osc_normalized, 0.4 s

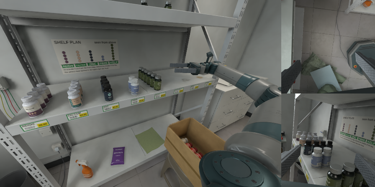R 496 -658 947, 68 73 0, 73 -68 0, 128. L 503 549 1105, 0 0 -100, 0 -100 0, 128. Base. Head -40 28. Camera 123 -60 1107, 68 -57 -46, -64 -77 0

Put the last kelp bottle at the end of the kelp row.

done
